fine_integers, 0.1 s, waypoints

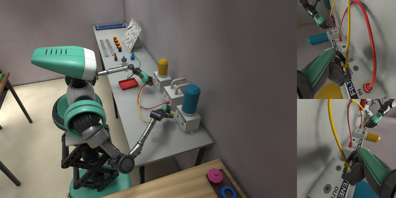R 580 -75 88, 84 -5 -54, 0 100 -9, 6, tips 17 32 107, 18 60 109, 6 45 63, -11 43 56, -22 42 51. L 581 329 96, 85 4 -53, 1 100 8, 6, tips 18 -32 107, 19 -60 108, 7 -45 63, -10 -42 56, -22 -42 51. Base. Camera 120 -901 1015, 25 72 -64, 95 -33 0
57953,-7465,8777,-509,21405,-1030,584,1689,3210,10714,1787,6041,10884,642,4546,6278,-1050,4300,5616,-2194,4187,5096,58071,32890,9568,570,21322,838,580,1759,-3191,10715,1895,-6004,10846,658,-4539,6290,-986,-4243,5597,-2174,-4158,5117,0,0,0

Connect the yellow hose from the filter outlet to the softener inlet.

58837,-7343,5702,-691,22873,-1004,0,1793,5265,9319,2303,4012,9506,644,4549,6270,-1072,4328,5607,-2153,4187,5090,59189,32617,5540,806,22428,748,0,1964,-5257,9474,2196,-4022,9586,660,-4447,6277,-1041,-4112,5753,-2088,-4071,5161,1,-78,1
